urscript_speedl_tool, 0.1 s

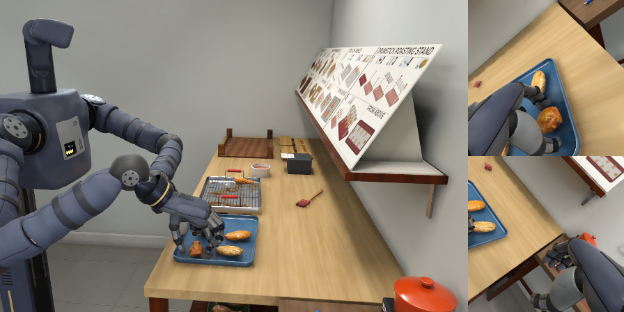R -77 403 728, 14 99 5, 94 -14 32, 54, tips 15 12 125, 21 81 126, 5 81 126, -13 81 121, -27 84 109. L -105 545 942, 0 100 0, -100 0 -8, 54, tips 15 -12 125, 24 -81 125, 7 -82 125, -10 -40 66, -21 -39 59. Base. Camera 1471, 0 28 96, 100 -1 0

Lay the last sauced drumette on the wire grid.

speedl(in_tool([0.000, 0.000, 0.000, 0.00, 0.00, 0.00]), a=5) # right
rq_move(114) # right
set_thumb([0.000, 0.000, 0.000]) # right
set_index([0.000, 0.000, 0.000]) # right
set_middle([0.000, 0.000, 0.000]) # right
set_ring([0.000, 0.000, 0.000]) # right
set_little([0.000, 0.000, 0.000]) # right
speedl(in_tool([0.000, 0.000, 0.000, 0.00, 0.00, 0.00]), a=5) # left
rq_move(137) # left
set_thumb([0.000, 0.000, 0.000]) # left
set_index([0.000, 0.000, 0.000]) # left
set_middle([0.000, 0.000, 0.000]) # left
set_ring([0.000, 0.000, 0.000]) # left
set_little([0.000, 0.000, 0.000]) # left
set_base([0.000, 0.000, 0.00])
